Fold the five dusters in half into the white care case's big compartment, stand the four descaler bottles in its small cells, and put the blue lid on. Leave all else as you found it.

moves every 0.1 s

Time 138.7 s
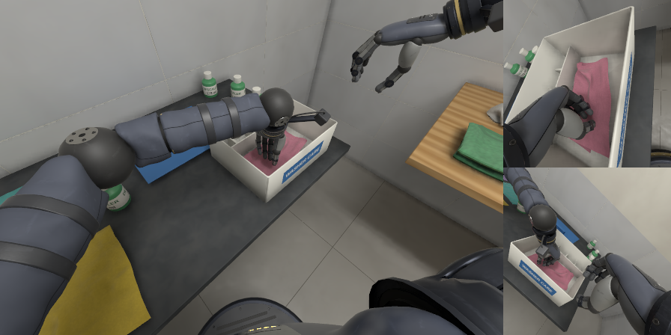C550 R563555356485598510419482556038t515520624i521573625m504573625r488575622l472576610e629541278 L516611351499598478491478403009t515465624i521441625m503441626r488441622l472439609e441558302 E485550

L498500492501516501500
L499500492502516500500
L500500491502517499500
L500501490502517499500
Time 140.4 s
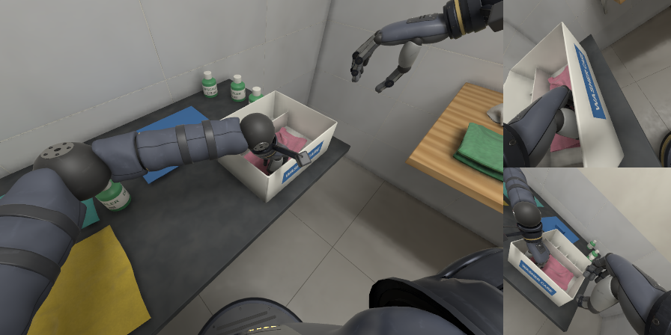C550 R563555357485598510419482556038t515520624i521573625m504573625r488575622l472576610e629541278 L516618341492599488441486420008t515465624i521442625m503442625r488441622l472439609e429564301 E485550

L500505500
L499504499500500500500m501500500
R500500500 L498502500
L497502502500500500500
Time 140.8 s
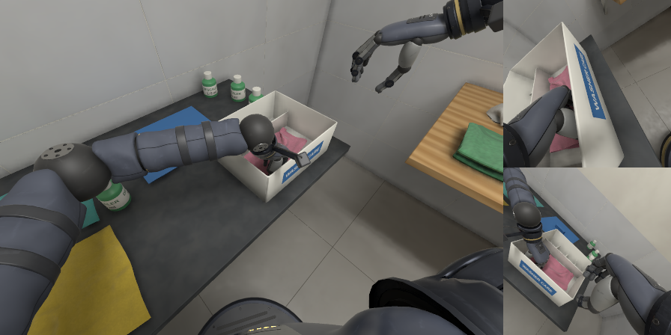C550 R563555357485598510419482556038t515520624i521573625m504573625r488575622l472576610e629541278 L516618341492599489441486420007t515465624i521443625m504442625r488441622l472439609e429564301 E485550

L496502503i501499501m500499500
L495501504i501498501
L494501506
L493502507i500497501
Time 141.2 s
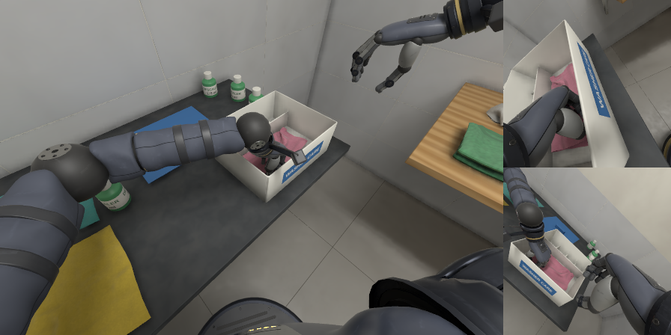C550 R563555356485598510419482556038t515520624i521573625m504573625r488575622l472576610e629541278 L514618343492599489441487420008t515465624i521443625m504442625r488441622l472439609e428564300 E485550

L493502506
L493502506
L494502506i500497501
L495502505i500496501
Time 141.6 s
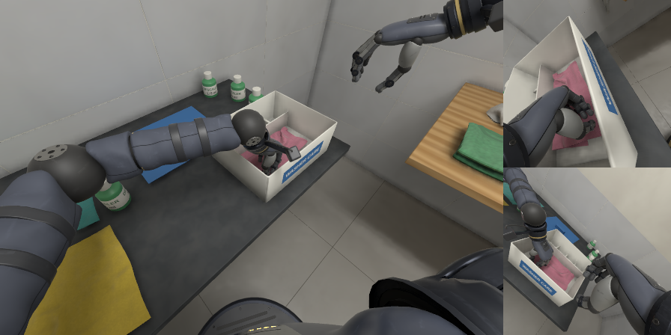C550 R563555356485598510419482556038t515520624i521573625m504573625r488575622l472576610e629541278 L512618345493599489441487420008t515465624i521443625m504442625r488441622l472439609e426564300 E485550

L496502503
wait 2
Li500496501
L499501501r500499500l500499500
L498494501
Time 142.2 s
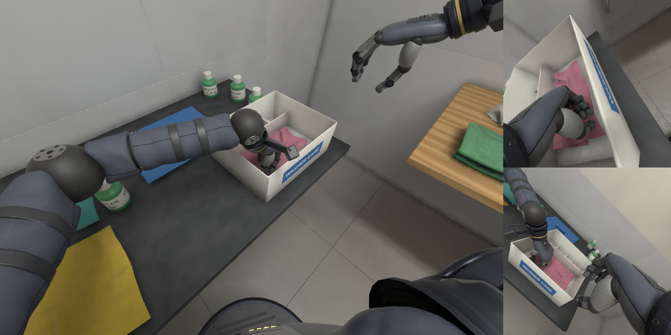C550 R563555356485598510419482556038t515520624i521573625m504573625r488575622l472576610e629541278 L512618345493599489441487420008t515465624i521442625m504442625r488441622l472439609e426564300 E485550

L498484501t500502500i500494501m500498500r500498500l500497500
L498473502501497500500i500498500r500498500
L498466504501493500500t500503500m500497500r500497500l500497500
L498470506502488499500
